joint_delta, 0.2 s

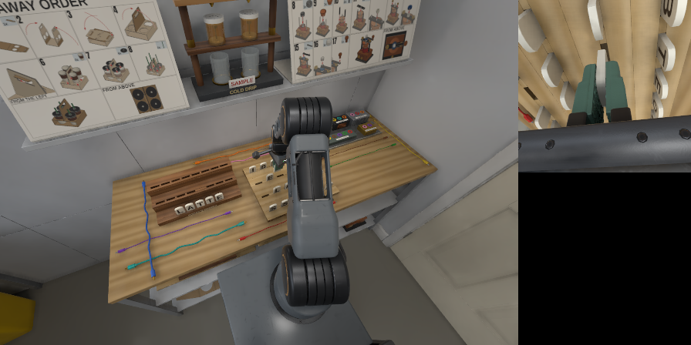R joints 20 48 93 0 38 -111, 526 -168 100, 1 0 -100, 100 2 1, 7. Torso joints 543. Base. Camera 10 137 804, 57 -24 -79, -38 -92 0

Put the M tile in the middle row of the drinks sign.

R453462529501510546493 B500500500
